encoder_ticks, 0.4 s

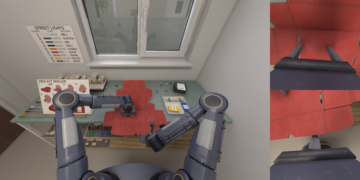R joints 17 54 47 145 -121 62 129, 335 -80 722, 45 12 -89, -1 -99 -14, 0. L joints 9 55 44 99 -73 62 70, 497 50 756, 19 0 -98, 0 -100 0, 90. Torso joints 388. Base. Head 0 40. Camera 57 -1 1412, 76 0 -65, 0 -100 0
2246,2659,2579,3693,672,2748,3514,0,2154,2678,2554,3174,1214,2749,2847,90,388,0,0,2048,2047,2504

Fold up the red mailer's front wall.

2257,2563,2638,3678,766,2704,3453,1,2159,2692,2546,3171,1214,2745,2841,90,388,0,0,2048,2047,2504
